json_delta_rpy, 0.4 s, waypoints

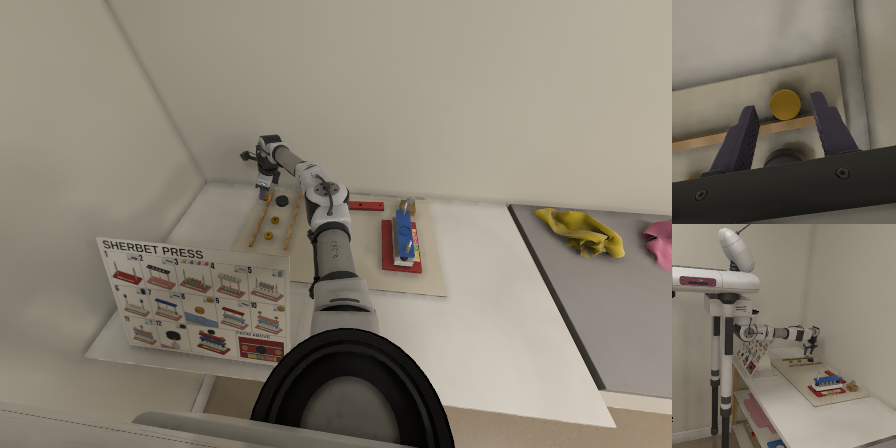R 887 367 849, 6 34 -94, 100 3 8, 47. Base. Head 7 50. Camera 247 9 1462, 64 8 -77, 12 -99 0

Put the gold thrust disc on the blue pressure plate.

{"arm": {"position": {"x": 1.8, "y": 0.9, "z": -18.3}, "rotation": {"roll": 0.0, "pitch": -0.2, "yaw": 0.0}}, "base": {"forward": -0.2, "left": 0.2, "turn_left": 0.0}}
